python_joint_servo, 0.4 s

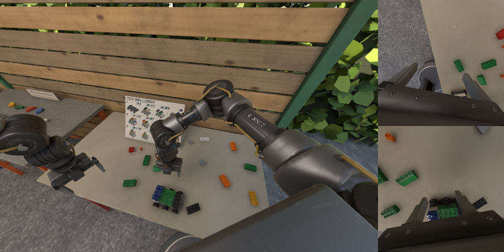R joints 89 4 -113 102 -67 -6 38, 433 -42 98, 0 0 -100, -50 -87 0, 67. L joints 110 38 -128 115 -61 4 -166, 473 295 190, 0 0 -100, 52 -85 0, 110. Torso joints 792. Base. Camera 128 -28 712, 68 -24 -70, -33 -94 0
right.servo_j([1.546, 0.062, -1.980, 1.785, -1.176, -0.109, 0.656])
right.gripper.move(0.067)
left.servo_j([1.923, 0.664, -2.238, 2.008, -1.060, 0.071, -2.891])
left.gripper.move(0.110)
torso.move(0.792)
base.move(0.000, 0.000, 0.000)

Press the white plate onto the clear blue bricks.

right.servo_j([1.586, 0.250, -2.067, 1.688, -1.082, -0.040, 0.294])
right.gripper.move(0.077)
left.servo_j([1.932, 0.666, -2.235, 2.013, -1.065, 0.078, -2.889])
torso.move(0.789)
